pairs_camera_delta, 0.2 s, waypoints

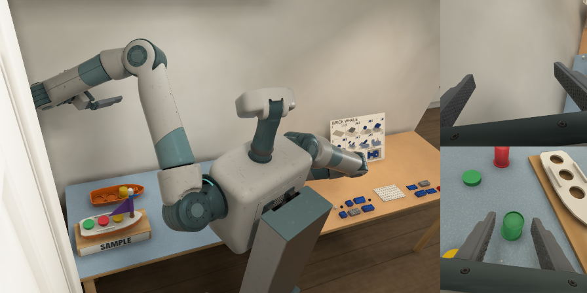R 35 250 1674, -82 44 37, 1 -63 77, 58. L -410 -220 1270, 45 -27 85, 67 73 -12, 128. Camera 1317, 11 -77 -63

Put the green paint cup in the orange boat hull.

R: position x=-17 y=+13 z=+12 | L: position x=+0 y=+0 z=+0
